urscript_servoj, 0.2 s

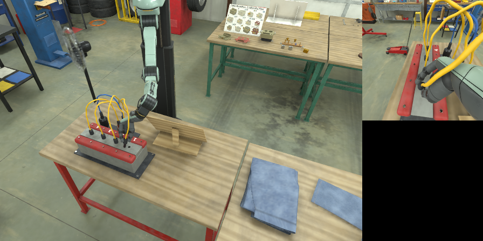R joints -9 55 48 -37 -99 136, 843 -26 189, 54 -10 -84, -50 -84 -22, 0, tips 7 47 145, 37 67 150, 8 54 76, -14 52 66. Torso joints 669. Base. Camera 1749 381 1186, -73 -8 -67, -9 100 -2
servoj([-0.1584, 0.9643, 0.8436, -0.6491, -1.7238, 2.3713])
rq_move(255)
set_thumb([0.007, 0.047, 0.145])
set_index([0.037, 0.067, 0.150])
set_middle([0.008, 0.054, 0.076])
set_ring([-0.014, 0.052, 0.066])
set_torso([0.669])
set_base([0.000, 0.000, 0.0000])

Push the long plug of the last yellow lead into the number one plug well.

servoj([-0.1481, 0.9816, 0.8291, -0.6021, -1.7470, 2.3774])
set_thumb([0.022, 0.067, 0.139])
set_index([0.026, 0.045, 0.140])
set_base([0.000, 0.000, 0.0003])
